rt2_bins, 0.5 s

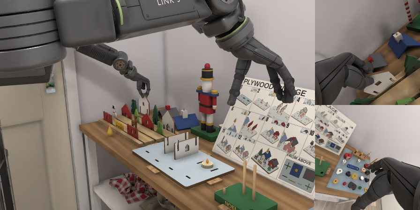R 500 -399 1117, 0 0 -100, 100 0 0, 81, tips 13 -10 103, 18 89 104, 3 90 105, -11 90 102, -24 88 86. L 449 581 893, 4 1 -100, -93 -36 -4, 1, tips 13 -33 104, 19 -47 105, 5 -47 105, -8 -35 47, -18 -35 43. Base. Camera 203 -954 1280, 19 94 -27, 98 -21 -4

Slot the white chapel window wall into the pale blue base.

0 128 128 128 128 128 128 0 128 128 128 128 128 128 128 128 128 128 128 128 128 128 128 128 127 160 128 128 128 255 128 128 128 128 128 128 128 128 128 128 127 127 128 127 127 128 128 128
